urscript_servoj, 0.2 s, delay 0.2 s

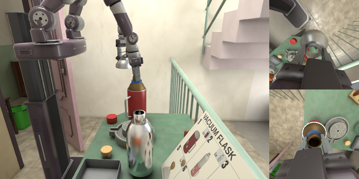R joints -15 43 28 85 0 18 0, 487 -72 280, 11 3 -99, 27 -96 0, 46. L joints -6 17 34 105 0 24 136, 392 157 366, -1 0 -100, 76 65 -1, 57. Torso joints 936. Base. Camera 520 -1014 539, -5 94 -33, 100 4 -2
servoj([-0.2685, 0.7514, 0.4831, 1.4788, 0.0022, 0.3076, -0.0024]) # right
rq_move(131) # right
servoj([-0.0985, 0.2942, 0.5969, 1.8345, -0.0071, 0.4256, 2.3821]) # left
rq_move(101) # left
set_torso([0.936])
set_base([0.000, 0.000, 0.0000])

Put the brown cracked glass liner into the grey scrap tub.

servoj([-0.2689, 0.5742, 0.4357, 1.5670, 0.0012, 0.4439, -0.0010]) # right
rq_move(147) # right
servoj([-0.0987, 0.2933, 0.5973, 1.8356, -0.0073, 0.4246, 2.3825]) # left
rq_move(127) # left
